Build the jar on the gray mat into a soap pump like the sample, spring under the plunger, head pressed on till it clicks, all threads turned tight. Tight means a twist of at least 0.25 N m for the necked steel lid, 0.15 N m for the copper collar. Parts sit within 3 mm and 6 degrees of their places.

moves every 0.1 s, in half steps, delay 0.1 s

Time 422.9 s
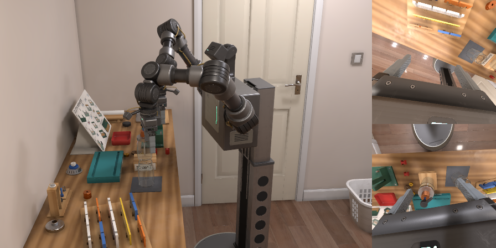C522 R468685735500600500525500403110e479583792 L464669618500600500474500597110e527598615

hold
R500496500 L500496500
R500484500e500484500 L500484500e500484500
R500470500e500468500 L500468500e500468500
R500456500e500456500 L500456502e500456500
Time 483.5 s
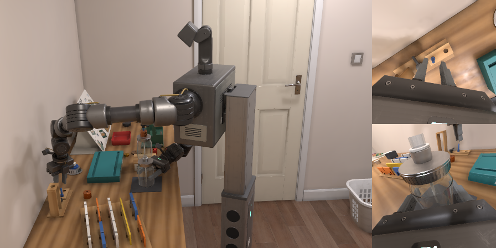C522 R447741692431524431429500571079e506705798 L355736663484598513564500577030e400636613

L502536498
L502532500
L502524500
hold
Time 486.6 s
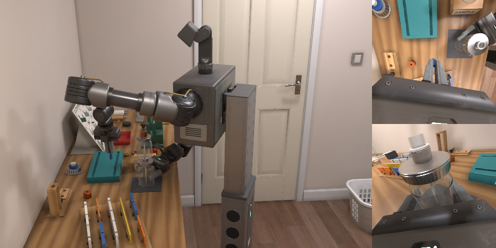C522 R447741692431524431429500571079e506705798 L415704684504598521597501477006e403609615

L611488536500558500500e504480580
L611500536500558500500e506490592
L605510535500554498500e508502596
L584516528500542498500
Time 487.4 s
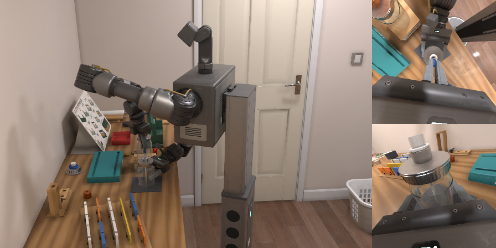C522 R447741692431524431429500571079e506705798 L450704695515598513565500424006e406606644

hold
L500500500
hold
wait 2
L500506500
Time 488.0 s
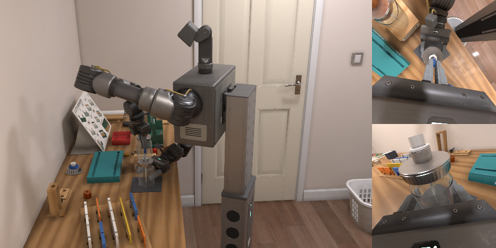C522 R447741692431524431429500571079e506705798 L451704695516598513564500423006e405607644

L500514500
L500520500
L500520502
L502520500
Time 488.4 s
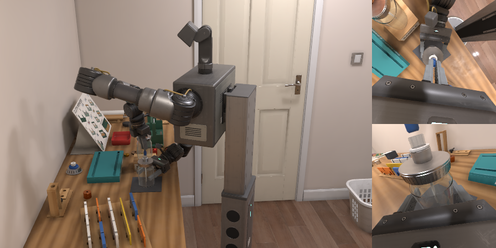C522 R447741692431524431429500571079e506705798 L450707695516598513564500423006e405609644

L502520500
L500522500
L500524500
L500524500
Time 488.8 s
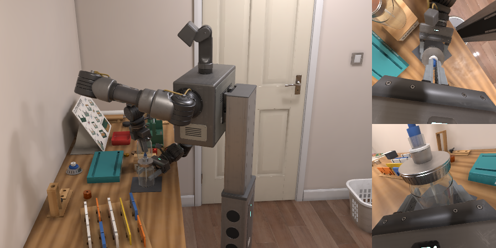C522 R447741692431524431429500571079e506705798 L451710695516598513564500423006e404613645

L500520500
L500514498
hold
hold
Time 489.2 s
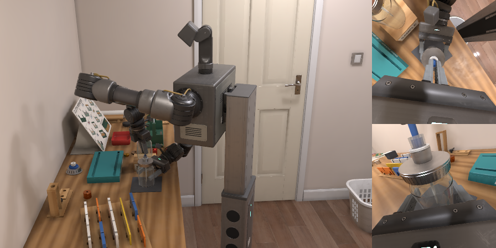C522 R447741692431524431429500571079e506705798 L451712695516598514564500423006e404615645

L500512498500500500524
hold
hold
hold
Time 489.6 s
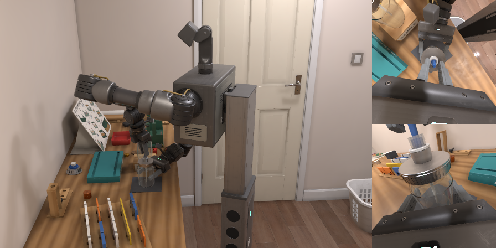C522 R447741692432524431429500571079e506705798 L450714695517598514564500423030e403617645

hold
hold
L500488500
L500470500
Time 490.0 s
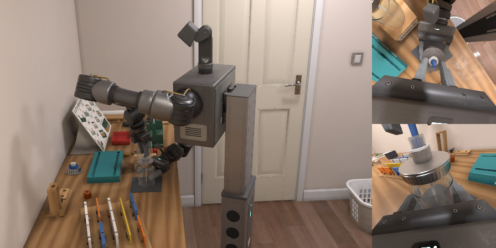C522 R447741692431524431429500571079e506705798 L451714695516598514564500423030e403616645

L494454497498498502526
R500500500500500500500 L485446492498496502500
L462466483498492502500e503462461
L432510470497484504500
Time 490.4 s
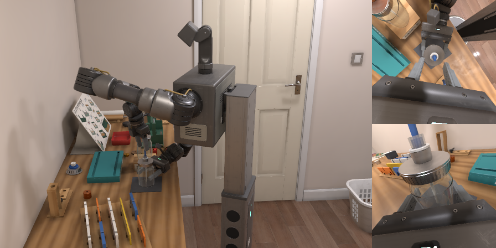C522 R447741692432524431429500571079e506705798 L448704694515598513566500425054e405609643

L410546461495480505500
L404558458493478505500
L404560456493478507500
L406558458493478507500
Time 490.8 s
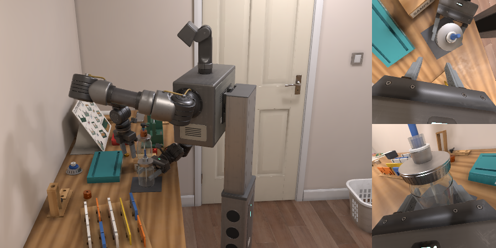C522 R447741692432524431429500571079e506705798 L430713687510599511576500435056e402612632

L408558457493478505500e493534465
L406556458493478505500
L406556458493478507500
L406556458493480507500e495546474
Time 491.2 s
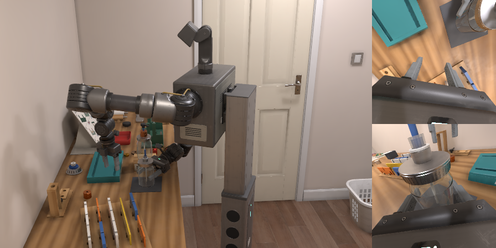C522 R447741692432524431429500571079e506705798 L411725678505600507585499447056e400620624

L406558458493480505500e497558478
L408556457493478505500
L421550464495480505500
L438534474495486505500
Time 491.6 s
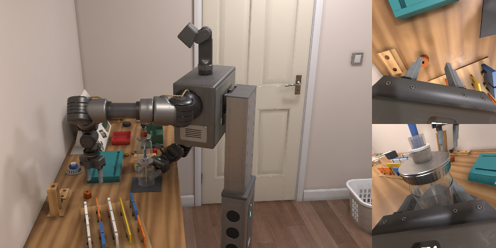C522 R447741692431524431429500571079e506706799 L391737669501600502592500461056e400630619

L464522484496492502500
L485510494
hold
hold
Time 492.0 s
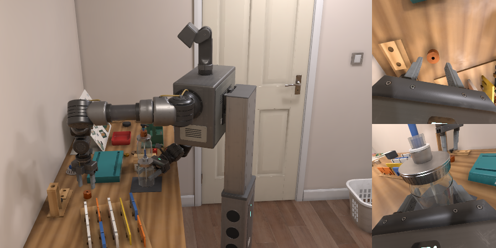C522 R447741692432524431429500571079e506706799 L385741666500600500594500466056e400634619

hold
L500498502
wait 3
L500508502
L498518502
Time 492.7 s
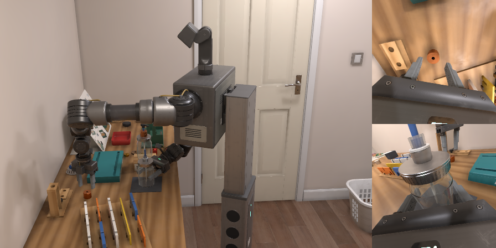C522 R447741692431524431429500571079e506706799 L385741666500600500594500466056e400634619

L498530502
L496536502
L498540502
L500540502
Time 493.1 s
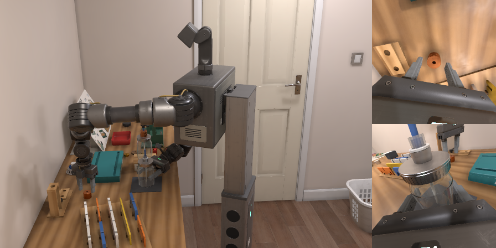C522 R447741692431524431429500571079e506706799 L384747667500600500594500466056e400638621

L500532500
L500522500
L500510500
hold
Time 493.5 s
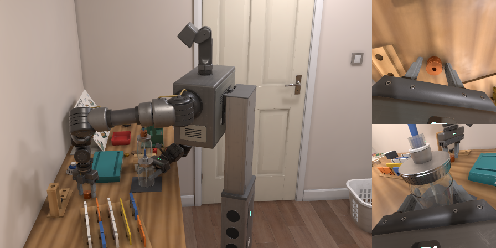C522 R447741692431524431429500571079e506706799 L384753667500600500594500466056e400643623

hold
L500500500500500500471
hold
hold
hold
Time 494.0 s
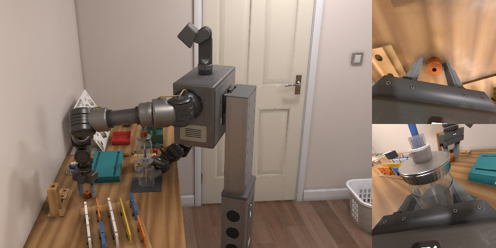C522 R447741692432524431429500571079e506706799 L384754667500600500594500466047e400644623

hold
hold
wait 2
L502482500
L504462499500498500500
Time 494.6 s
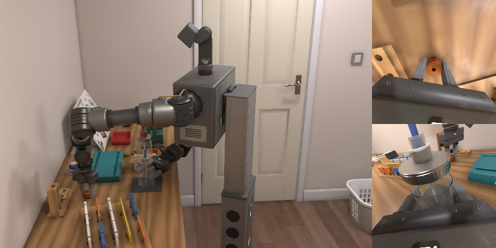C522 R447741692432524431429500571079e506706799 L384753667500600500594500466035e400644623

L513444506500496500500
L526432515500496500500e498448496
L547428524500492500500
L565428532500488498500
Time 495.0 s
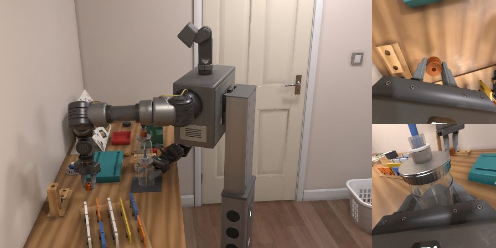C522 R447741692432524431429500571079e506706799 L388741669499600500595501468035e400636621

L573428537500486498500
L573426537500486498500
L573426537500486498500
L573428537500486498500e507450535
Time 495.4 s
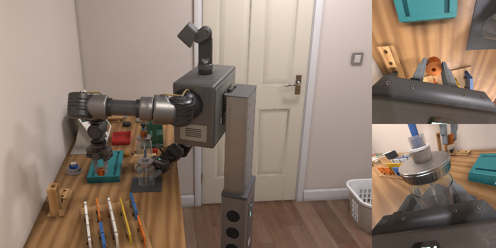C522 R447741692431524431429500571079e506706798 L403726676500600500598500478035e400627623

L574430539500486500500e510444545
L576430539498486500500e510448547
L577432539500486498500e515452551
L582438540500486498500
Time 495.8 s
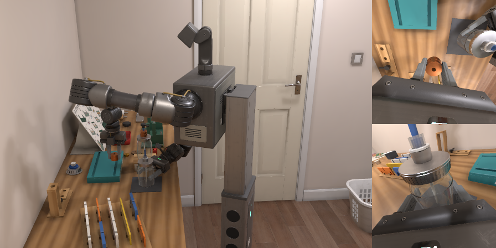C522 R447741692431524431429500571079e506706799 L418711684499600500599501488035e401616631

L586448543500486498500
L591464547500484498500
L593482549500484498500
L590498545500486500500
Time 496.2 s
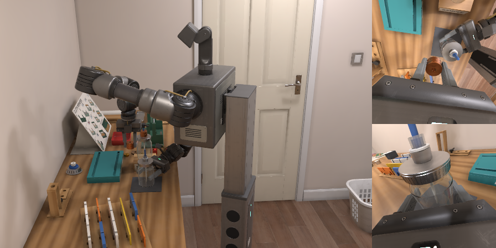C522 R447741692431524431429500571079e506706798 L436702693500600500600500499035e405608644

L573508535500488500500
L549512524500492500500
L524508513
L509504505502498498500
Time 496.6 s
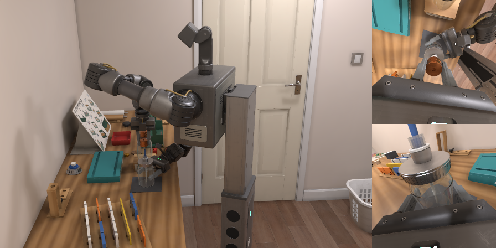C522 R447741692431524431429500571079e505706798 L450703700499600499600501506035e410609660

hold
L500500498
hold
hold
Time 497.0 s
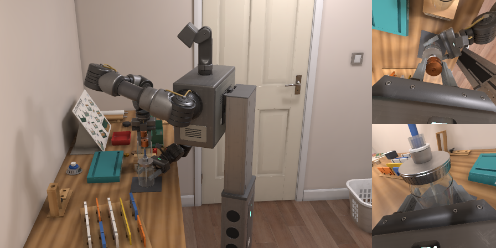C522 R447741692431524431429500571079e506706799 L450704700500600500600500507035e410609661

hold
L501504490
L501508480
L501518476
L501528478e496514497
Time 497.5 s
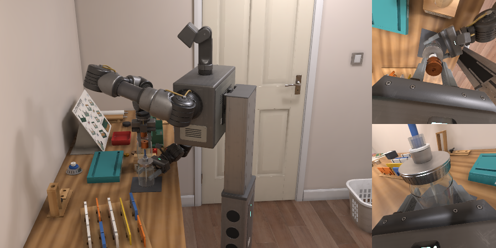C522 R447741692431524431429500571079e506706798 L450705697500600500600500507035e410610660

L500536488e497524504
L501536496
L500538500
L500536500500502500500
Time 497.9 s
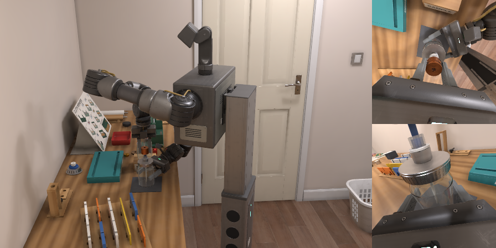C522 R447741692431524431429500571079e506706798 L450712695500600500600500507035e409615660

L500530500500510500500
L499530496498522500500
L497532494498530500500
L497534494498534500500
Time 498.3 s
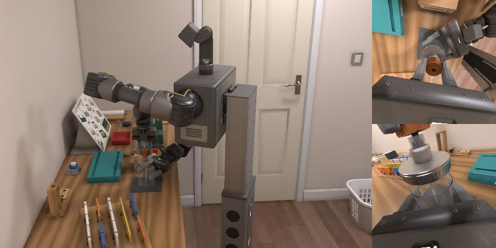C522 R447741692431524431429500571079e505706798 L451714696500600501600500497035e408618661

L497536494498538500500
L497536494498538500500
L498518500500536500500
L502506500500536500500
